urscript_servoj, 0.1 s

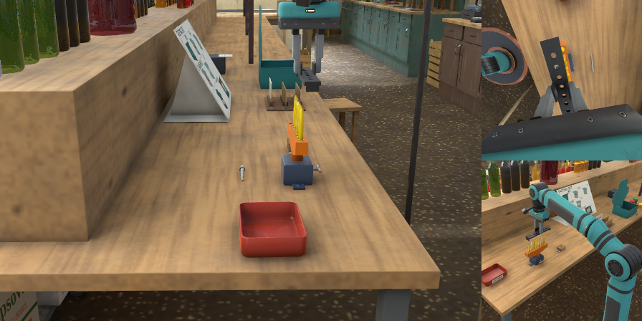R joints -5 0 82 0 98 84, 644 46 1126, -1 0 -100, 98 19 -1, 29. Camera 575 1139 1290, 17 -93 -31, -98 -18 -1
servoj([-0.0791, 0.0003, 1.4372, -0.0012, 1.7078, 1.4607])
rq_move(188)

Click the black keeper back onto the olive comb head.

servoj([-0.0812, 0.0147, 1.4737, 0.0006, 1.6514, 1.4642])
rq_move(210)
